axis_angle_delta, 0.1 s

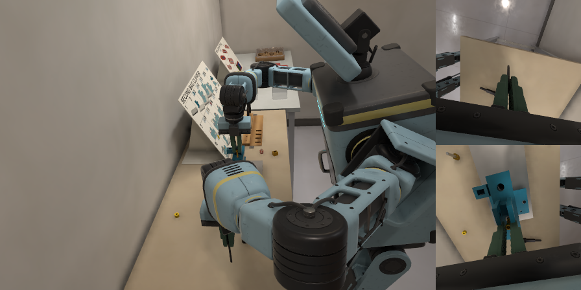R 384 -146 236, 1 1 -100, -100 0 -1, 9. L 367 270 220, 0 0 -100, 100 0 0, 5. Base. Camera 243 826 851, 18 -84 -52, -98 -15 -11

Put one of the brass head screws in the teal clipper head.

right position: -0.1 0.0 -0.5; gripper: 0.0
left position: 0.0 0.0 0.0; gripper: 0.0
